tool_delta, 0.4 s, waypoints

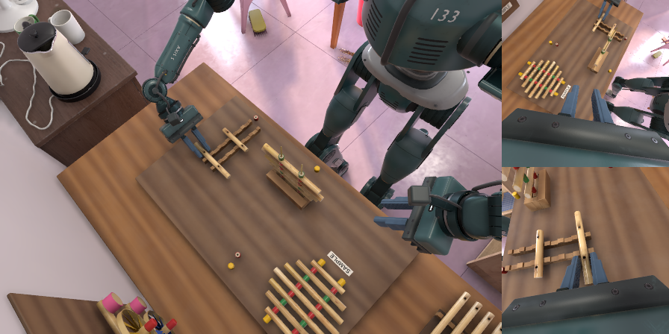R -228 853 445, 47 72 -51, -73 0 -68, 20. L 178 605 173, -51 81 28, 48 0 87, 25. Base. Camera 1721, -9 91 41, 99 10 0

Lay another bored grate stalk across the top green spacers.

R500500500500500500480 L500500500 B500500500
